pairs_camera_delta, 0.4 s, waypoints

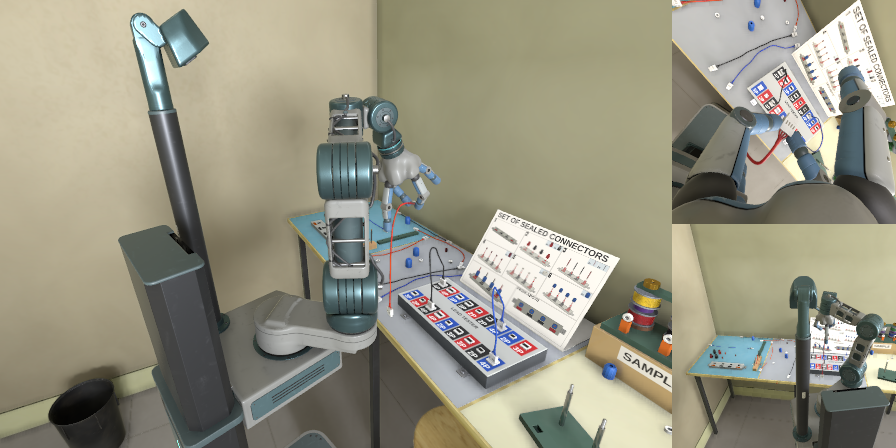R 201 -57 956, 41 72 56, 57 27 -77, 14, tips 0 -16 156, 98 0 156, 0 17 156, -99 0 155. Base. Camera 731, -5 -91 -40

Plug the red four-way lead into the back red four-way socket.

position x=+0 y=+0 z=+0 rotation rx=-0.1 ry=-0.4 rz=-0.3 grip=-14 thumb thumb_x=+0 thumb_y=+21 thumb_z=-12 index index_x=+0 index_y=+0 index_z=+0 middle middle_x=+0 middle_y=-33 middle_z=-22 ring ring_x=+0 ring_y=+0 ring_z=+0 | base forward=+7 left=-1 turn_left=-9.1
